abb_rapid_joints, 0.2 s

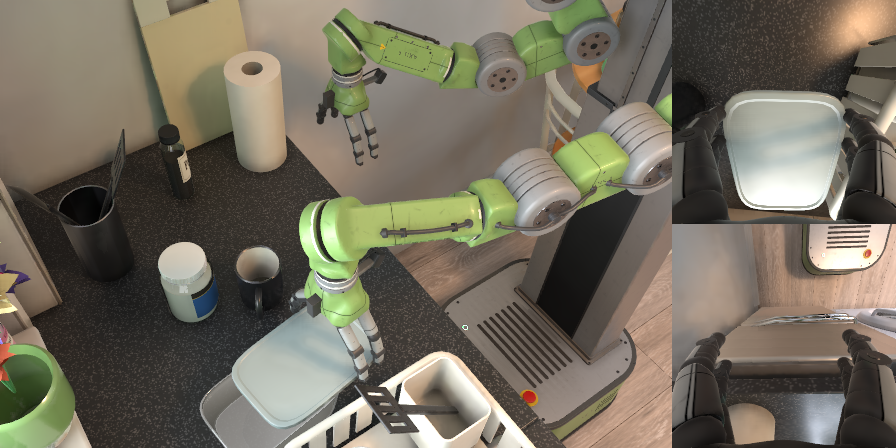R joints 29 -37 91 60 118 150 -1, 389 -365 26, 0 0 -100, 0 100 0, 126, tips 18 -74 147, 18 74 147, -18 74 147, -18 -74 147. L joints -12 71 0 37 129 136 59, 700 65 113, 0 0 -100, -14 99 0, 126, tips 18 72 146, 18 -71 146, -18 -78 143, -18 79 143. Torso joints 706. Camera 1007 531 1056, -35 -53 -77, -83 55 0
T_ROB_R: MoveAbsJ [28.5,-37.4,91.1,59.9,118.0,150.3,-0.5], vmax, fine, tool0;
T_ROB_R: g_MoveTo 126.1;
T_ROB_R: Set_thumb [18.4,-73.9,146.6];
T_ROB_R: Set_index [18.4,73.7,146.7];
T_ROB_R: Set_middle [-18.4,73.7,146.7];
T_ROB_R: Set_ring [-18.4,-73.7,147.0];
T_ROB_L: MoveAbsJ [-12.0,70.5,-0.5,36.7,129.1,135.8,58.9], vmax, fine, tool0;
T_ROB_L: g_MoveTo 126.1;
T_ROB_L: Set_thumb [18.5,72.2,145.9];
T_ROB_L: Set_index [18.4,-71.1,145.9];
T_ROB_L: Set_middle [-18.4,-77.6,143.3];
T_ROB_L: Set_ring [-18.4,78.5,143.2];
Set_torso [706.4];

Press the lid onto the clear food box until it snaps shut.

T_ROB_R: Set_thumb [18.4,-73.8,146.7];
T_ROB_R: Set_index [18.4,73.6,146.7];
T_ROB_R: Set_middle [-18.4,73.6,146.7];
T_ROB_R: Set_ring [-18.4,-74.1,146.8];
T_ROB_L: MoveAbsJ [-12.0,70.7,-0.6,36.5,129.1,135.7,59.0], vmax, fine, tool0;
T_ROB_L: g_MoveTo 113.3;
T_ROB_L: Set_thumb [18.0,66.2,147.3];
T_ROB_L: Set_index [18.4,-56.6,149.4];
T_ROB_L: Set_middle [-18.4,-56.1,149.8];
T_ROB_L: Set_ring [-18.4,52.5,150.7];
